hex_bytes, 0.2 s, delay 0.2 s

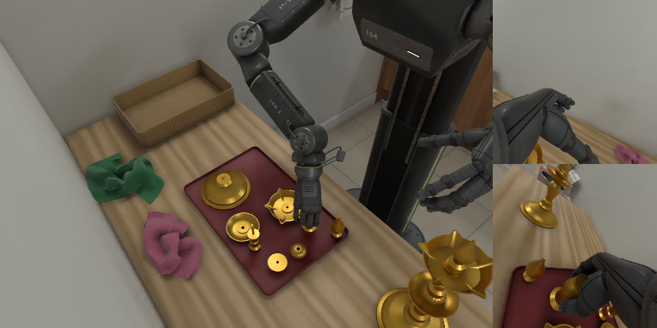R 103 773 498, 0 100 0, -7 0 -100, 31, tips 13 12 104, 18 56 105, 4 57 106, -10 50 102, -23 52 92. L 217 397 328, -77 58 25, 28 -4 96, 81, tips 13 10 103, 18 -89 104, 3 -89 105, -11 -90 102, -24 -88 86. Base. Camera 1696, -6 75 66, 100 8 0

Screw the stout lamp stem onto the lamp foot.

800800800800800800CF28008008008008008008008008007FF7EA7FB800800800800800800800800800000800800800800800800800800800800800800800800800800800800
